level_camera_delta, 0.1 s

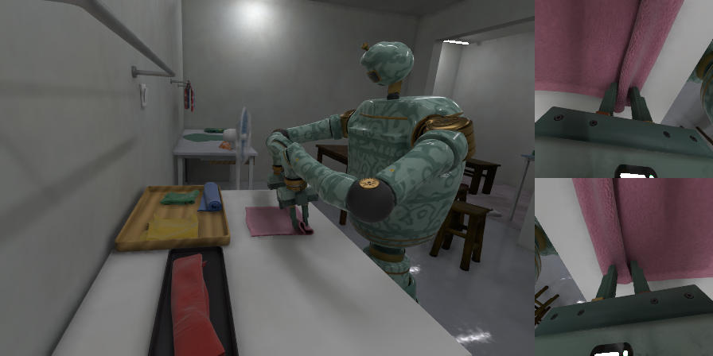R 87 359 971, 17 99 2, -96 17 -23, 25. L 122 359 814, 17 98 5, 96 -18 22, 24. Base. Camera 386, 1 26 97, 100 -6 0

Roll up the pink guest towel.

R495500499499500507500 L493500498499500506500 B500500500
